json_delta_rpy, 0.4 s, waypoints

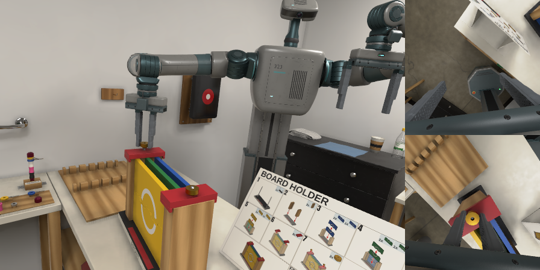R 481 -545 294, 0 0 -100, 11 99 0, 31. L 504 134 496, 0 0 -100, 0 -100 0, 128. Base. Camera 1304 -317 551, -97 -4 -24, -6 99 10

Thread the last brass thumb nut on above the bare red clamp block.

{"right": {"position": {"x": 0.1, "y": 0.5, "z": -6.9}, "rotation": {"roll": 0.1, "pitch": -0.1, "yaw": 0.0}, "grip": 0.16}, "left": {"position": {"x": -0.1, "y": 0.3, "z": 0.0}, "rotation": {"roll": 0.0, "pitch": -0.1, "yaw": 0.0}}, "base": {"forward": 0.1, "left": 0.1, "turn_left": 0.0}}
